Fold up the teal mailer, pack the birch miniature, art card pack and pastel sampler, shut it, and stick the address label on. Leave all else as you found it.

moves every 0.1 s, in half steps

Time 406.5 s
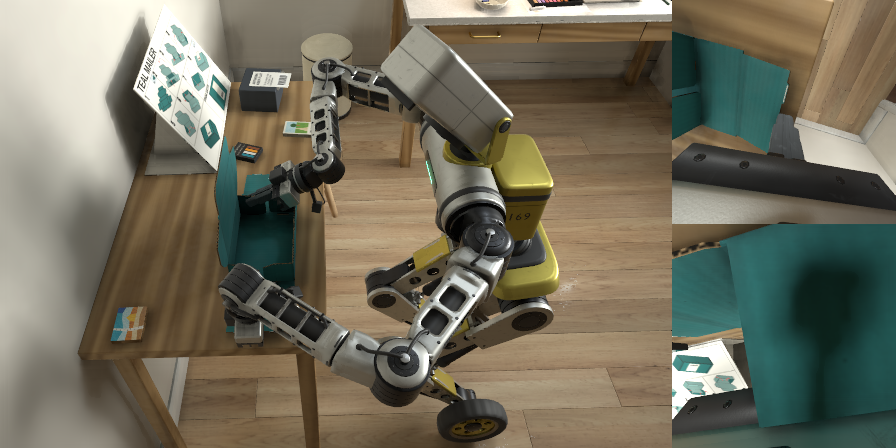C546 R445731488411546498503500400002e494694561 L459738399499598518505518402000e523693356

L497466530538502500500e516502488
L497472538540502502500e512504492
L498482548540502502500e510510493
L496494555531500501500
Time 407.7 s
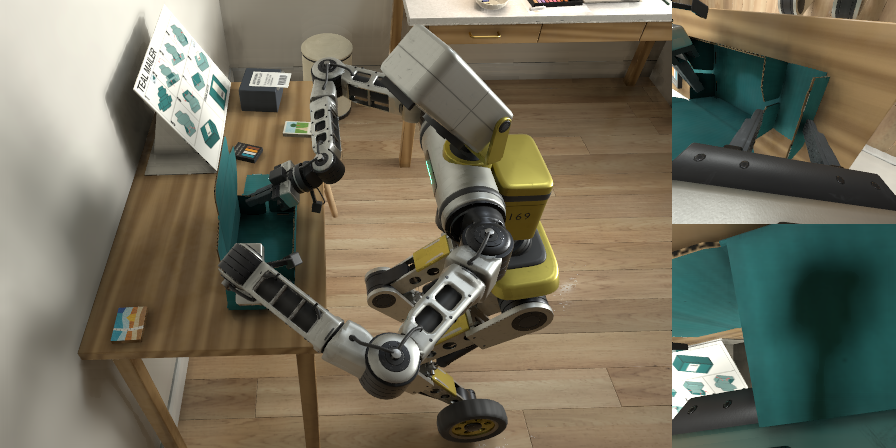C546 R445731488411546498503500400002e493694561 L458726424498587550504550414056e519693358

L498502540
L497506538
L497508538
L496508537498498504494
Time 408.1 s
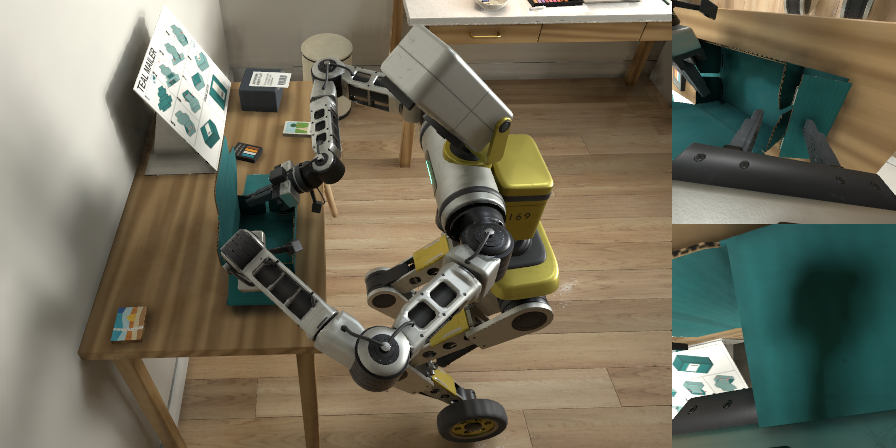C546 R445731488411546498503500400002e493694561 L458727432498587550503550413053e515694362

L492504535495494510500
L490506531487492515500e490486509
L490514528478490518500e485476516
L491520522472490520500
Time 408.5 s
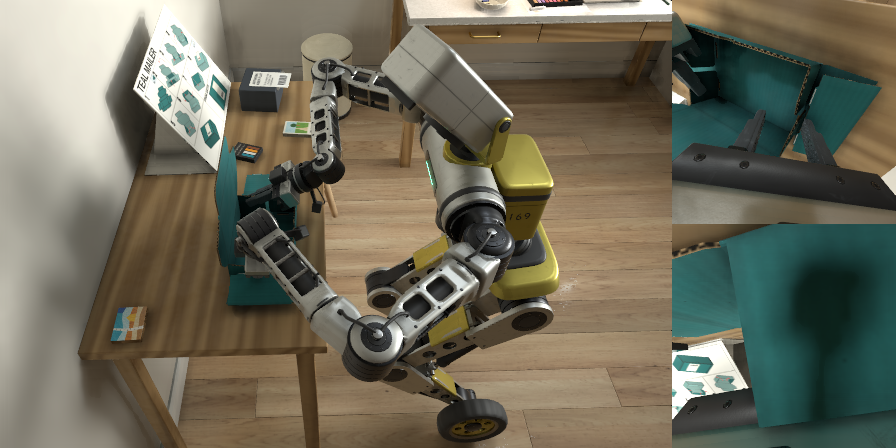C546 R445731488411546498503500400002e493694561 L457728438487591540504541409050e512690365

L489522515471492521500
L490520509471494521500
L491524502471494521500
L492522497471494521496
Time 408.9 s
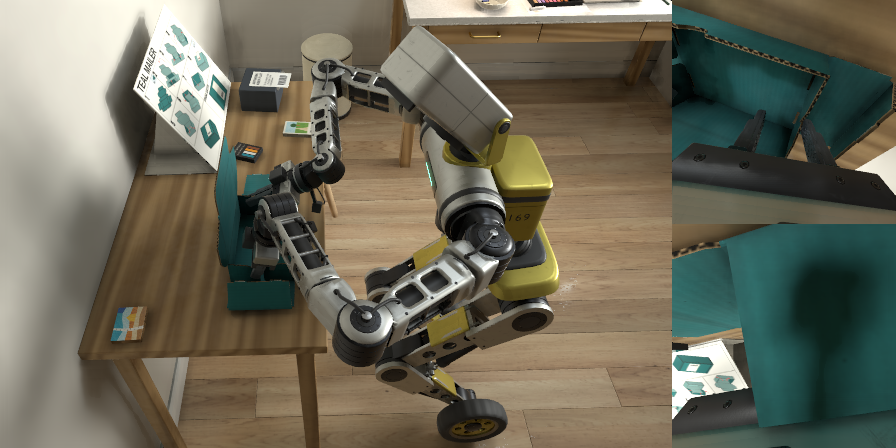C546 R445731488411546498503500400002e493694561 L455734440468593515504517402050e509687369

L492518491472496523500
L492512488476498527496
L493510487482498530500
L493508490487498533493
